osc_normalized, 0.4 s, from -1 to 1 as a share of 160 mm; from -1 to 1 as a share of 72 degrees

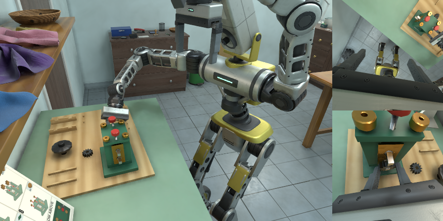R 505 -237 893, 46 58 -67, 89 -33 32, 41. L 391 94 1305, 0 0 -100, 0 -100 0, 110. Base. Camera 830 507 1486, -54 -66 -51, -77 64 0

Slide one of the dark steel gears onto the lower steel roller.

[0.012, 0.024, 0.000, 0.001, 0.004, 0.006, 0.44, 0.000, 0.000, 0.000, 0.000, 0.000, 0.000, -1.00, 0.000, 0.000, 0.000]
